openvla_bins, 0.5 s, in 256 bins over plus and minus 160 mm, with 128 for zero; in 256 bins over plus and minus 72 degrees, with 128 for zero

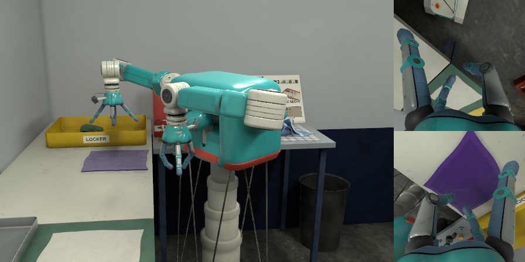R -337 -35 1632, 1 97 26, -11 -26 96, 24, tips 0 -19 123, 90 0 114, 0 19 123, -92 0 112. L -59 102 1198, 0 97 26, 99 -3 11, 25, tips 0 19 123, 92 0 112, 0 -19 123, -96 0 108. Base. Camera 573, 0 -97 -26

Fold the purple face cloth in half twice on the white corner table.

127 128 127 128 128 128 50 128 128 128 128 128 128 128 128 128 128 128 128 127 129 127 128 128 128 51 128 128 128 128 128 128 128 128 128 128 128 128 95 128 127
